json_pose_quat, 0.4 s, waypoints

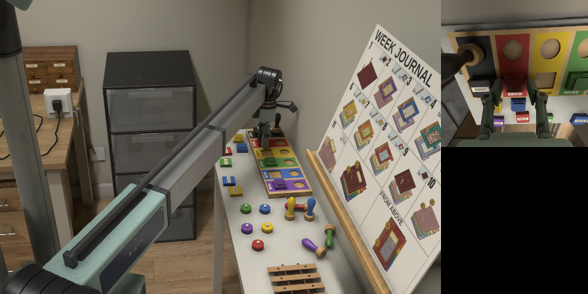R 370 949 888, 0 0 -100, 27 -96 0, 48. Base. Camera 402 -551 1788, -10 84 -53, 99 14 3
{"arm": {"position": [0.370, 0.949, 0.888], "rotation": [0.002, -0.991, -0.135, 0.002], "gripper": 0.048}, "base": [0.000, 0.000, 0.000]}

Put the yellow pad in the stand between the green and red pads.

{"arm": {"position": [0.328, 0.950, 0.918], "rotation": [-0.001, -0.991, -0.131, 0.002], "gripper": 0.045}}
